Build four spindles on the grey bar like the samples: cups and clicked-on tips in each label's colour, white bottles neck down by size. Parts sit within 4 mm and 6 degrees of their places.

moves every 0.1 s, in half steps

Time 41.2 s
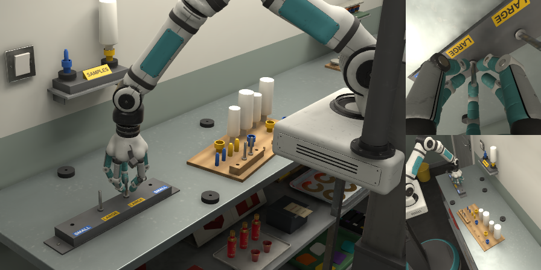C525 R457701598495600503423494564028t500478646i521494646m513517646r487517646l479494646e526561590

R514422508
R533432523
R555446537498502499500
R571462549
R581476556498504499500
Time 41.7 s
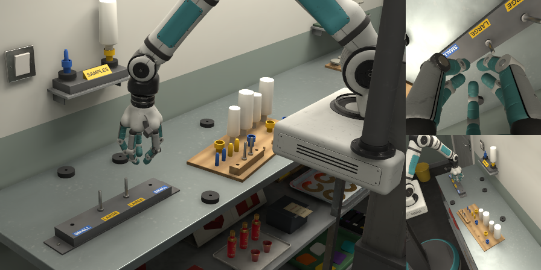C525 R467685606495600503424495565028t500478646i521494646m513517646r487517646l479494646e539547593

R584486558500504497500
R585492560500504497500
R587494558500504497500
R587492558
R585492560500502497500
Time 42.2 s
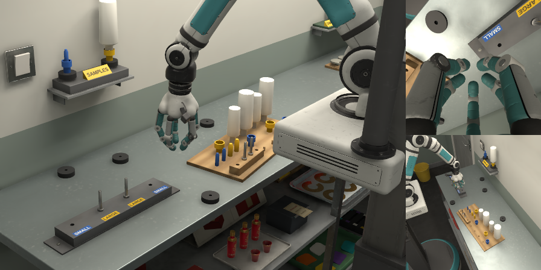C525 R491682622497600502426496567028t500478646i521494646m513517646r487517646l479494646e551538600

R585494560500504497500
R584494558
R585492557498504499500
R587492558
R585494560500504497500
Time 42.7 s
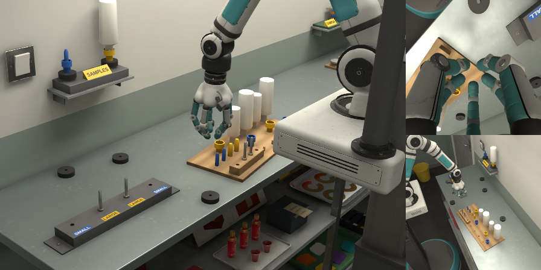C525 R514681638498600500428498569028t500478646i521494646m513517646r487517646l479494646e563534607

R585496560501506496500
R584504558500504497500
R579516555
R566530545
R542542527
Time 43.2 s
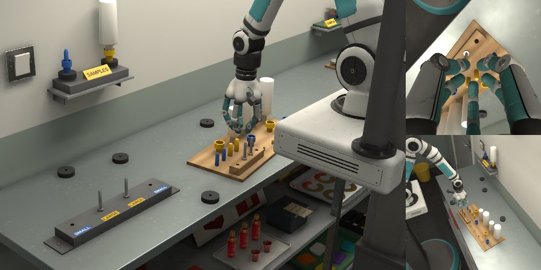C525 R535684653499600499430500571028t500478646i521494646m513517646r487517646l479494646e570534615

R520542513
R506524505
R503508500
hold
hold
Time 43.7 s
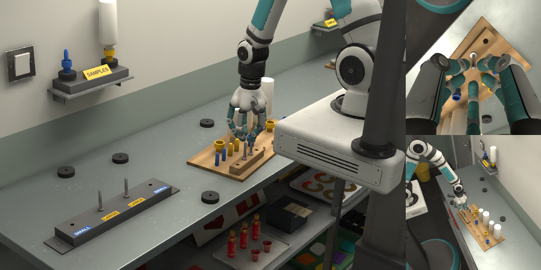C525 R538690655500600500430500571028t500478646i521494646m513517646r487517646l479494646e568537620

hold
R502524501
R503550500
R502558501
R500552500t500501500i499500500m499499500r501499500l501500500
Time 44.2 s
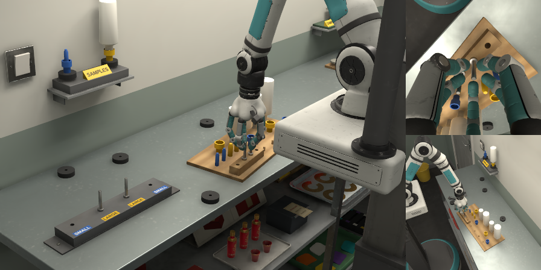C525 R538699655500600500430500571028t500478646i521494646m513517646r487517646l479494646e563542626

R501536498t500504500i496501500m497496500r503496500l504501500
R504520498
R504508498t500504500i496501500m497496500r503496500l504501500
R503502500t500504500i496501500m497496500r503496500l504501500
Rt500504500i496501500m497496500r503496500l504501500
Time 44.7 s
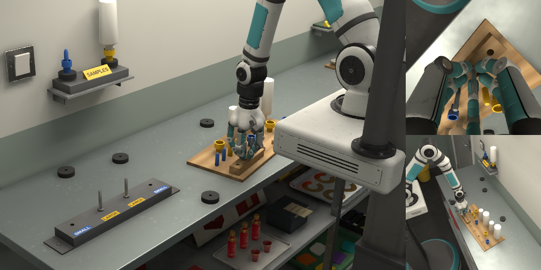C525 R538705655500600500430500571017t500483646i516495646m509513647r490513647l484495646e559546630

Rt500504500i496501500m497496500r503496500l505501500
Rt500505500i495502500m497496500r503496500l505502500
Rt500504500i495502500m497496500r503495500l505502500
Rt500505500i495502500m496495499r504495499l505502500
Rt500505500i494502500m495494502r505493502l506502500
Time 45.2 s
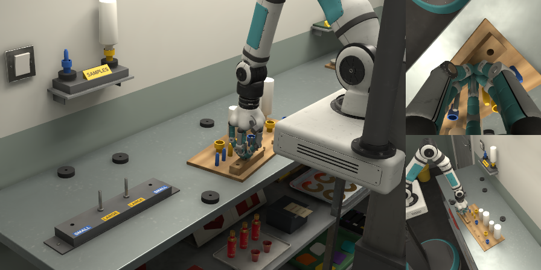C525 R538705655500600500430500571006t500488647i512496648m506509648r494509648l489496648e559546630

Ri493502501m498497500r503496501l508503501
Rt500505497i492502496m495492493r506492493l508503496
R503496500t500512492i482506487m487481482r514481481l518506486
R503474500t500519486i473509476m481474474r519474471l527509475
R498448499t500521485i471510474m480473473r520473470l529509474
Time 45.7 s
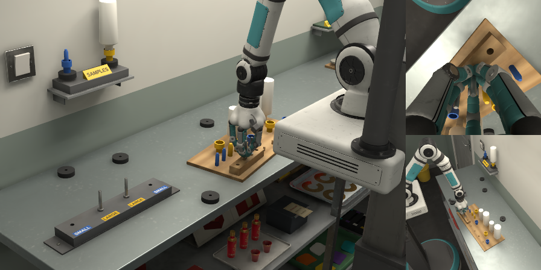C525 R538703655500600500430500571002t500491646i509497647m505507648r495507648l492497647e561545628

R490432493t500520486i472510476m481473474r520474473l528509476
R478430483t500519487l528509477
R451452468i473510477m482473474
R427478457500496500500
R415494450
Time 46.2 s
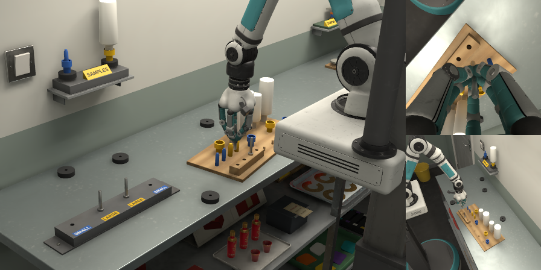C525 R527689649500600500429499571002t500492646i508497647m504508648r495507648l492498647e563537616

R411502445500496500500
R409504444500496500500
R408502446499496502500
R411502445499496502500
R411502445499496502500
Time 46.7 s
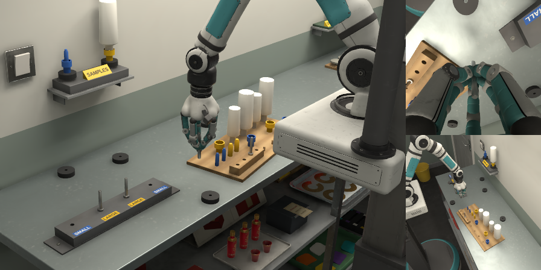C525 R501690633500600501427500568002t500492646i508497647m504508648r495507648l492498647e550542608

R408502446499494502500
R410502447499494502500i473511478r520473473l527509478
R414504448499496502500
R419506451499496502500
R441514463
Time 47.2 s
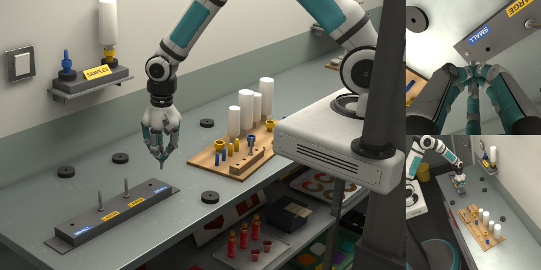C525 R476692619500600500424500564002t500492646i509498647m504508648r495507648l492498647e537550601

R464520478
R484516491
R498508499
Rt500518488m482472474r521473472
hold
